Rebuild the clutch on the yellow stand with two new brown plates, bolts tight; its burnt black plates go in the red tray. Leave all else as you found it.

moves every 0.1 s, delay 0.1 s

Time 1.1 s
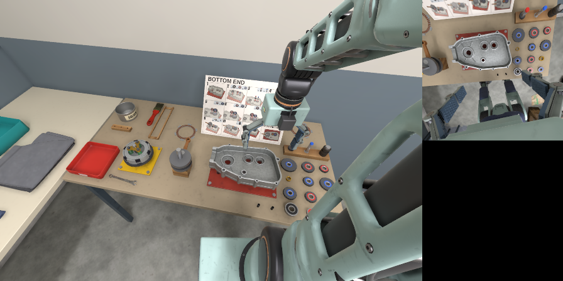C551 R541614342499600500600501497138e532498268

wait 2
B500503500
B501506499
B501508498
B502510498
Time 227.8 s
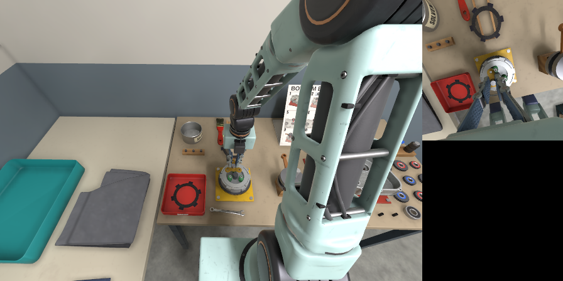C551 R520649348499600500600501497015e529506300

R503512498
R500505499
hold
hold
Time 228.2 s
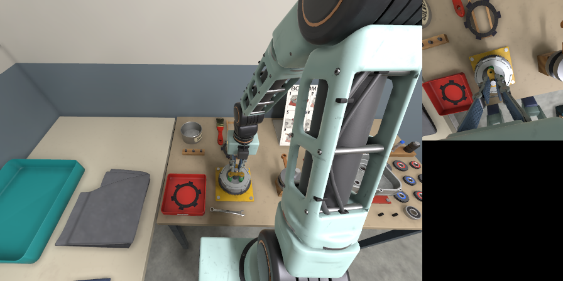C551 R521653347499600500600501498015e530508303

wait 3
R500501500
R500503500
R500505500
R500506500
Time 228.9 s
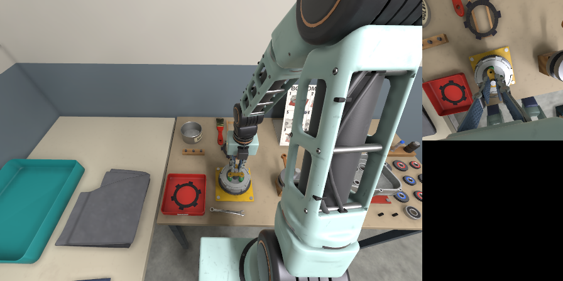C551 R521655347499600500600501498015e530508304

R500506500
R500505500500500499500
R500504499
R500502500
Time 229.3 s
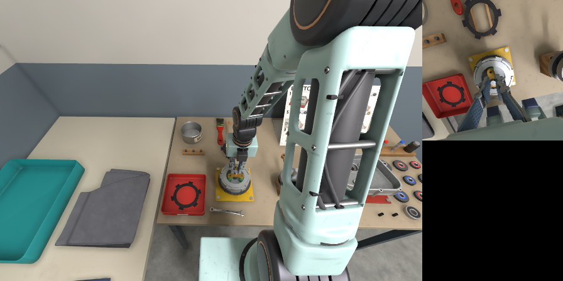C551 R521657347500600500600500498015e529509306

R500500500
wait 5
R500500500500500500510
R500500500500500500508
hold
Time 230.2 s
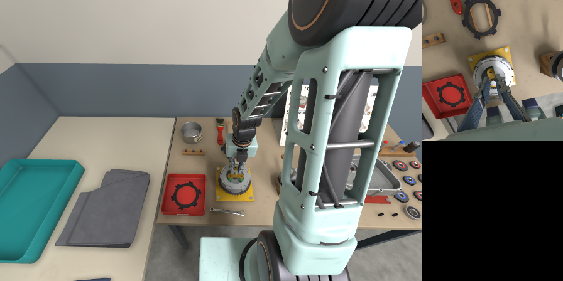C551 R521657347500600500600500498020e529509306

hold
hold
R500497500
R500493500
R500490500
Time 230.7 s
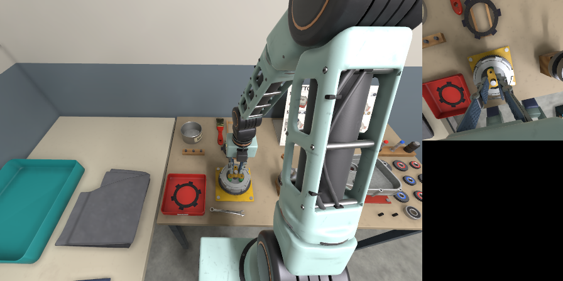C551 R521657347500600500600500498023e529509306

R500489500500500501500
R500492500
hold
hold
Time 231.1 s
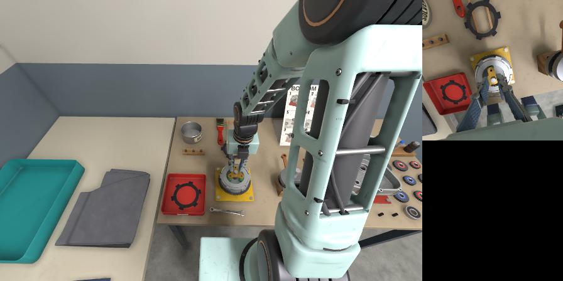C551 R521652347499600500600501498023e530507302

R500498500500500500497
R499489501
R496482505
R484487517
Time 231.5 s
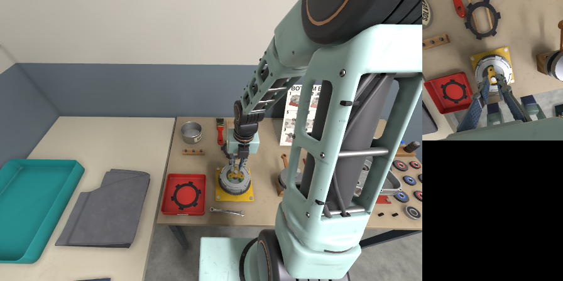C551 R521649347499600500600501498020e530505299

R472498531
R467511538
R466518538
R467522536500500500500
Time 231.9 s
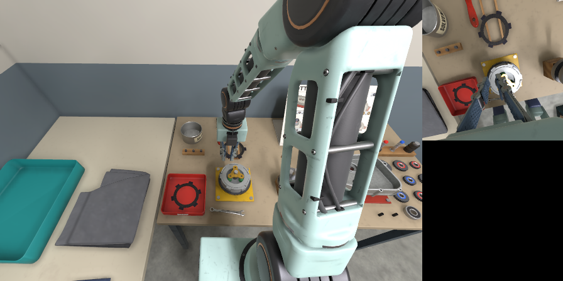C551 R511649358499600499600501498020e526509306

R467523536
R467525537
R468526536
R470527534
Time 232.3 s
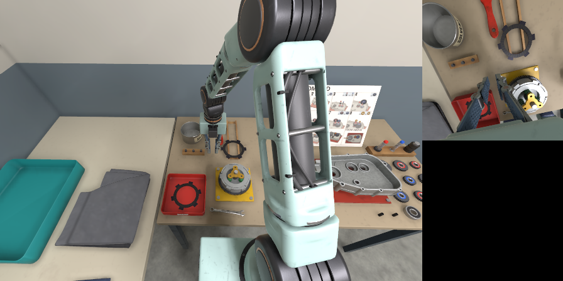C551 R495660376500600498600500498020e516526325

R472528532
R479527523
R488522514
R495512506
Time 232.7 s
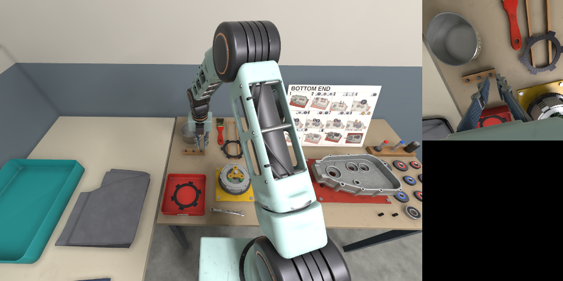C551 R484672387500600498600500498020e509539334

R499503502
R500500500
hold
hold
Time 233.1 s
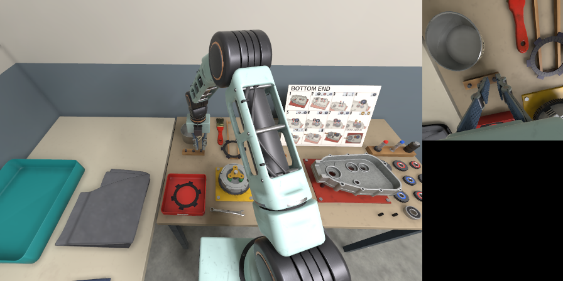C551 R483674389499600499600501498020e509540335

hold
hold
R501503500
R502507500
R502508500
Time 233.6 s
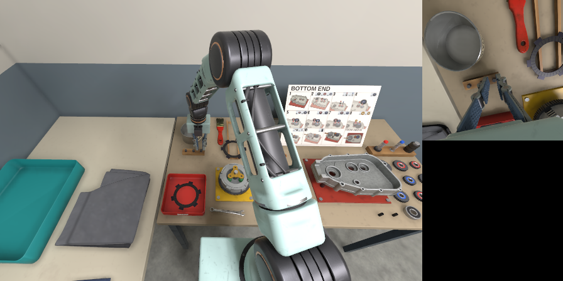C551 R483675389499600499600501498020e509540335

R501507500
R500505500
hold
hold
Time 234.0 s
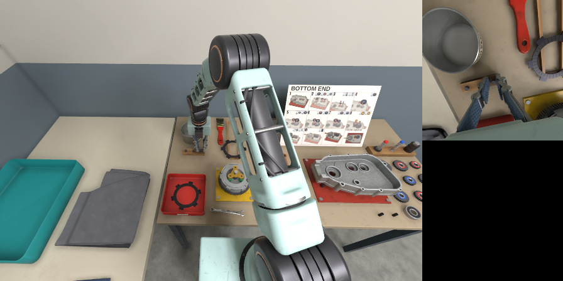C551 R484678389499600499600501498020e509542336

hold
R500499500500500500487
hold
hold
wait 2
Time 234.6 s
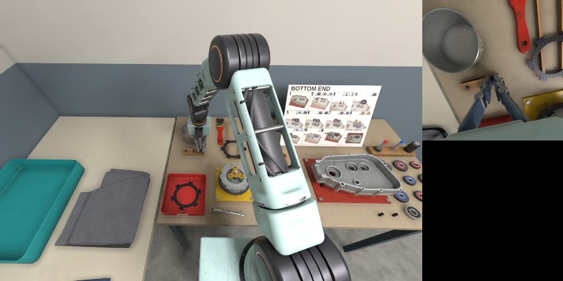C551 R484677389499600499600501498009e509541336

hold
R500500500500500500496
hold
hold
hold
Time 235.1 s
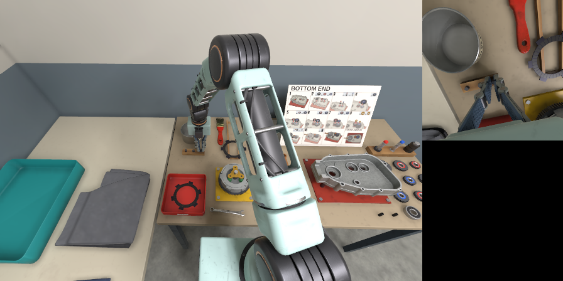C551 R484677389499600499600501498009e509541336

hold
R501492500
R502483499500499500500
R508474492500494500500
R516469484500487500500
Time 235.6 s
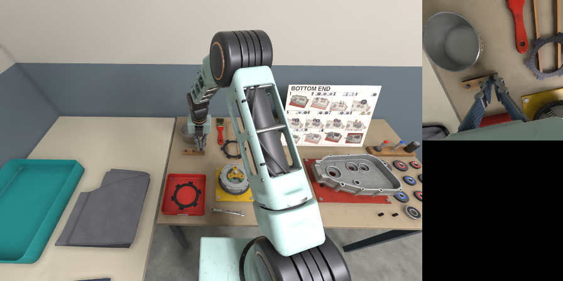C551 R484674388499600499600501498009e510539334

R525468475500480500500
R530472470499475500500
R532476467499473499500
R534478466499471499500
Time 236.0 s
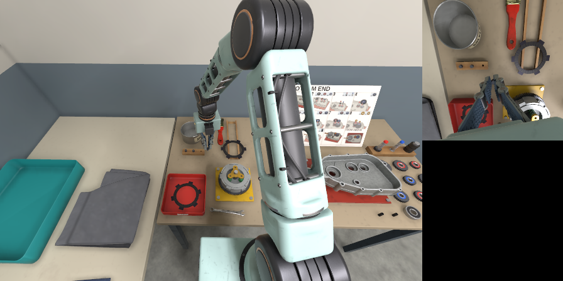C551 R495659377499600500595501531009e522521322

R535480465499471500500
R535481465499471500500
R535485465499471499500
R533491467499472499500
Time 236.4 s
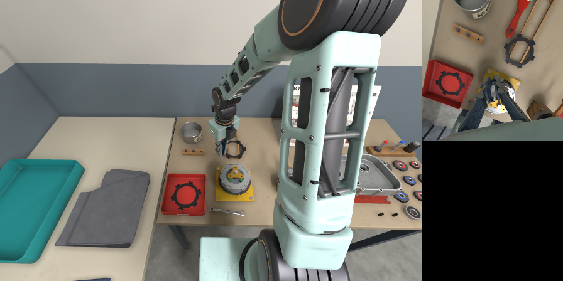C551 R509651363499600500576501565009e531513312

R524503476499480500500
R513512487499489500500
R505511495499495500500
hold
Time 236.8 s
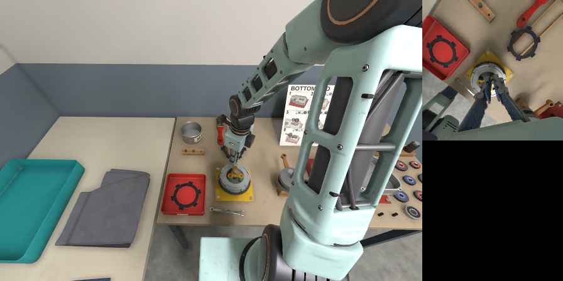C551 R519651353499600500553501585009e538509306

hold
hold
hold
hold
hold
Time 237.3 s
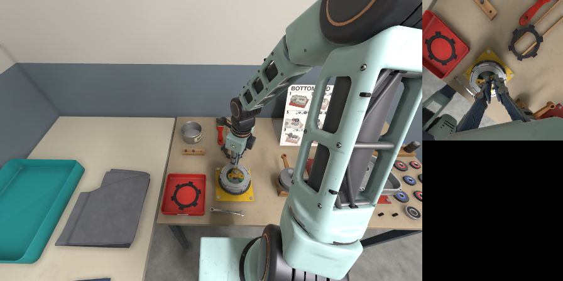C551 R520653353499600499552501585009e538510307

R500501500
R500504500
R500506500
R500506500
R499505500
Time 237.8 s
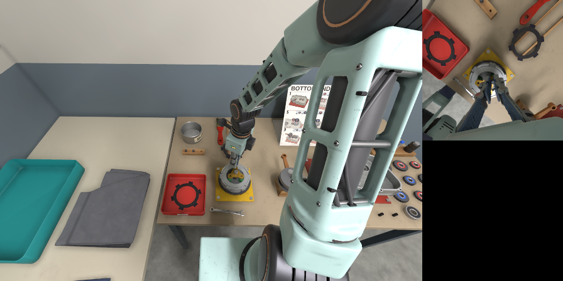C551 R520654353499600499552501585009e538511308

R499506500
R500505501
R500499500
hold
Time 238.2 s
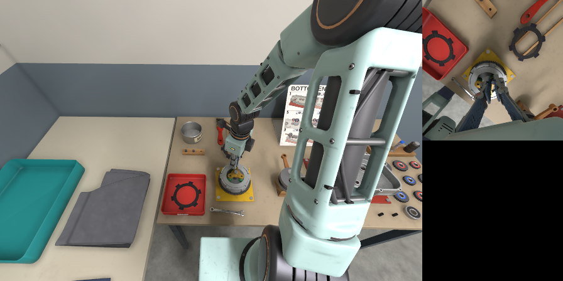C551 R520656353499600500552501585009e538511310

hold
hold
hold
hold
R500499501500506499500
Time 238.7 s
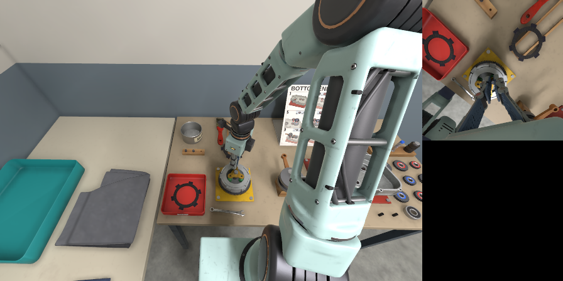C551 R520656353499600499552501585009e538511309

R501500501500514499500
R501500501500530500500
R502500502500545500500
R503499502500552500500
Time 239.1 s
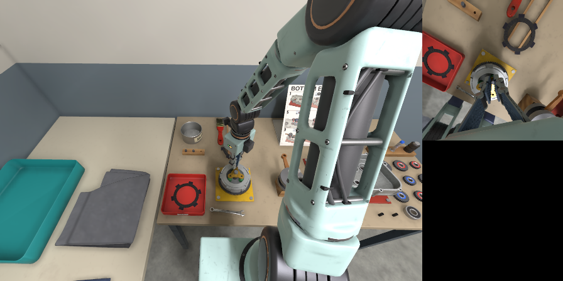C551 R520656353499600500577501564009e536511309

R503500501500555500500
R504500500500556500500
R504500499499555500500
R503499499500555500500
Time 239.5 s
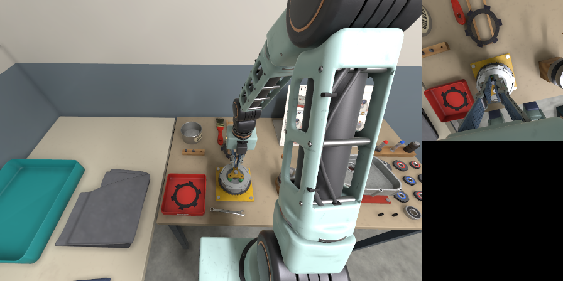C551 R522655353499600499597501476009e528510308

R503499499500554500500
R502499498500551500500
R502499498500543499500
R501499499500526499500
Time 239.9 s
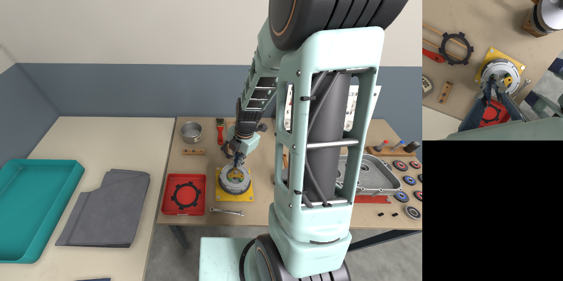C551 R523655353499600499555500416009e522510307

hold
hold
hold
R500495499500495500500
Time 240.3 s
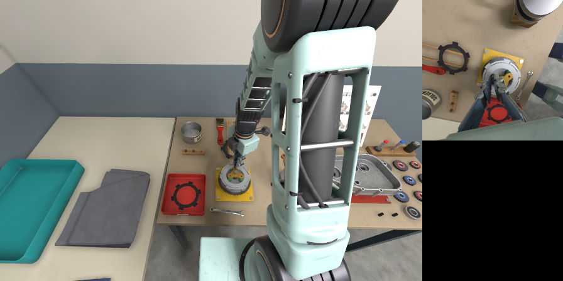C551 R523655353500600499548500412009e521510307

R499490499500488500500
R499492500500476500500
R498498501500465500500
R498500501499461500500
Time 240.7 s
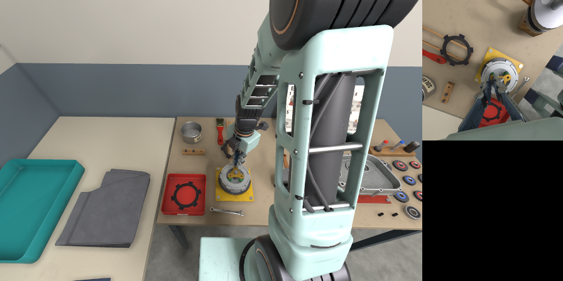C551 R522652353500600500569500428009e523509305

R498500500500460500500
R498500500500459501500
R498500500500459501500
R498500500500459500500
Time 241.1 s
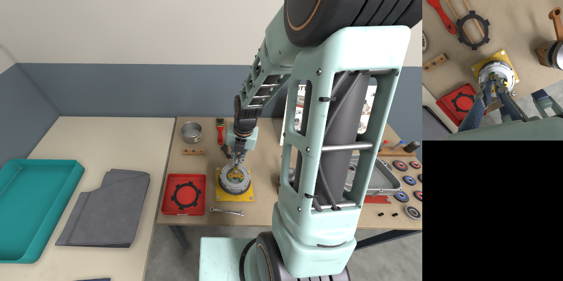C551 R521652353499600499599501488009e529509305

R498500500500459500500
R498500500500459500500
R498500500500459500500
R498501500500459500500
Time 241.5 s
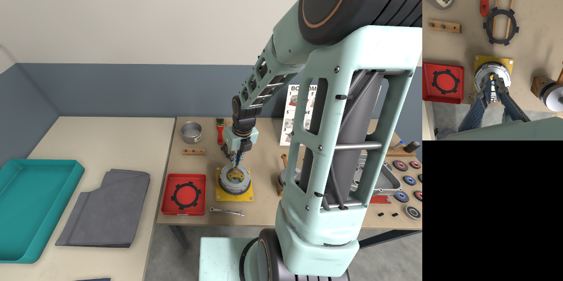C551 R520652353499600499591501542009e532509305

R498501500500462500500
R498500500500469500500
R499500500500477500500
R500500500500488500500
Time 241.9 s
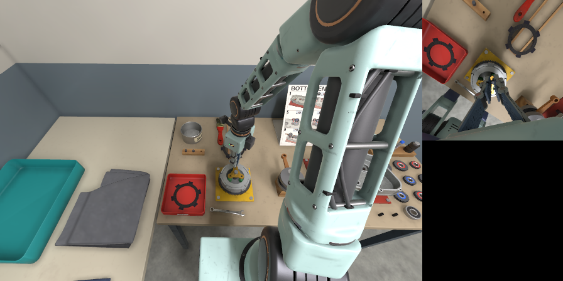C551 R520652353500600499555501584009e536509306

R500500500
hold
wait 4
R500501500
R500504500
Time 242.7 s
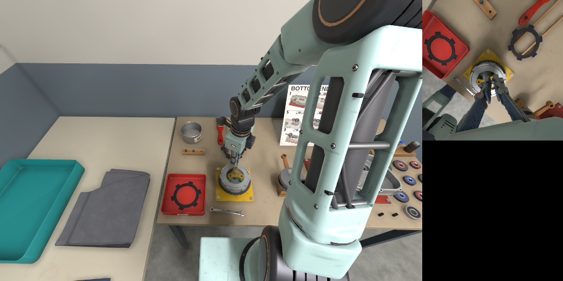C551 R520652353500600499552501585009e536510306

R500506499
R500506499
R500505500
R500505500
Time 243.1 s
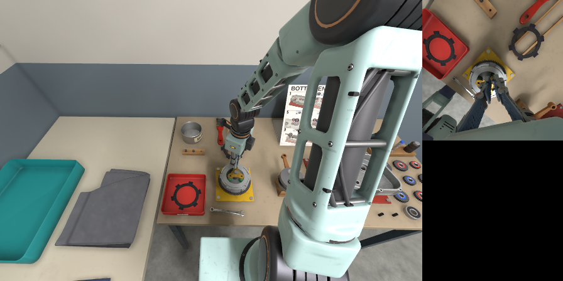C551 R520655352500600499552501585009e536511308

R500505500
R500503500
R500500500
hold
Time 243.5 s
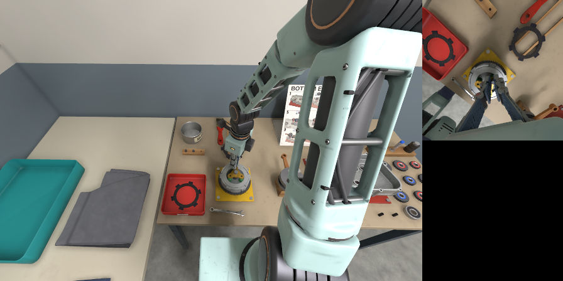C551 R520656353499600499552501585009e536511309

hold
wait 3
R500500500500506500500
R501500501500514500500
R501500501500530500500
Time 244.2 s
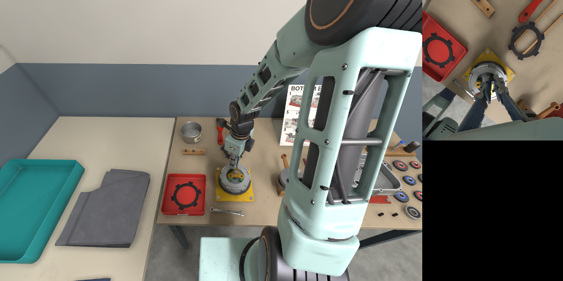C551 R520656353499600499561501579009e535511309

R502500502500544500500
R503500501500552500500
R503500501500554500500
R504500500500555499500
